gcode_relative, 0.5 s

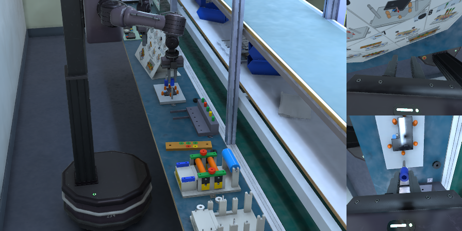R 368 -122 130, 0 0 -100, 100 0 0, 19. L 298 348 160, 0 0 -100, -34 -94 0, 29. Base. Camera -98 -2500 1238, 17 86 -48, 98 -20 0

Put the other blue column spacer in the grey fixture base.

T1 G91 G1 X-0.2 Y0.2 Z-17.2 A0.0 B0.0 C0.0 S0.0
